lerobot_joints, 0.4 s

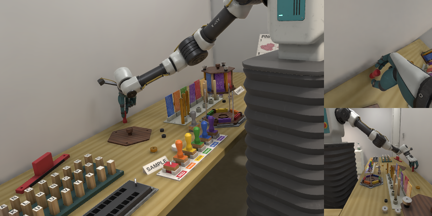R joints 3 50 52 16 -75 117, 228 -752 50, 11 -9 -99, -67 -74 -1, 40, tips 14 19 124, 23 74 125, 6 74 125, -10 40 66, -21 40 59. Torso joints 451. Base. Camera 987 527 546, -58 -75 -32, -77 63 -10
{"j1.pos": 3.0, "j2.pos": 49.9, "j3.pos": 52.2, "j4.pos": 15.6, "j5.pos": -74.6, "j6.pos": 117.3, "grip.pos": 41, "thumb_x.pos": 14.3, "thumb_y.pos": 19.3, "thumb_z.pos": 124.0, "index_x.pos": 23.3, "index_y.pos": 73.9, "index_z.pos": 125.2, "middle_x.pos": 6.4, "middle_y.pos": 74.2, "middle_z.pos": 125.1, "ring_x.pos": -9.9, "ring_y.pos": 40.4, "ring_z.pos": 66.2, "little_x.pos": -21.2, "little_y.pos": 39.5, "little_z.pos": 59.3, "t1.pos": 450.9, "forward.pos": 0.0, "left.pos": 0.0, "turn_left.pos": 0.0}

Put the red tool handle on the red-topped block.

{"j1.pos": 3.0, "j2.pos": 50.0, "j3.pos": 52.1, "j4.pos": 15.6, "j5.pos": -74.4, "j6.pos": 117.2, "grip.pos": 40, "thumb_x.pos": 14.9, "thumb_y.pos": 21.3, "thumb_z.pos": 124.1, "index_x.pos": 23.4, "index_y.pos": 71.9, "index_z.pos": 125.2, "middle_x.pos": 6.4, "middle_y.pos": 71.7, "middle_z.pos": 125.1, "ring_x.pos": -10.0, "ring_y.pos": 40.4, "ring_z.pos": 66.2, "little_x.pos": -21.8, "little_y.pos": 39.5, "little_z.pos": 58.8, "t1.pos": 450.9, "forward.pos": 0.0, "left.pos": 0.0, "turn_left.pos": 0.0}
